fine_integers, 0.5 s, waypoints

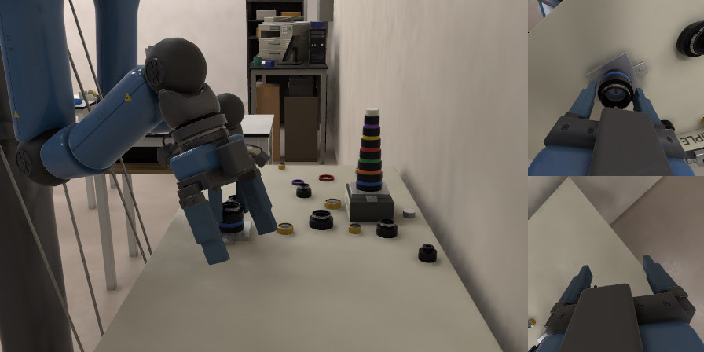R 395 -399 207, 36 -21 -91, -50 -87 0, 94. L 311 93 52, 0 0 -100, 64 77 0, 67. Base. Camera 468 -1015 480, -7 95 -30, 100 7 -1
39532,-39856,20723,28620,-7646,6323,9400,31140,9319,5195,-10644,-29534,16,6708,0,0,0

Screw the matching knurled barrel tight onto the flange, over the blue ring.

39538,-39859,20720,28622,-7647,6324,9400,31149,9317,5171,-10644,-29533,16,5108,10,-14,-1
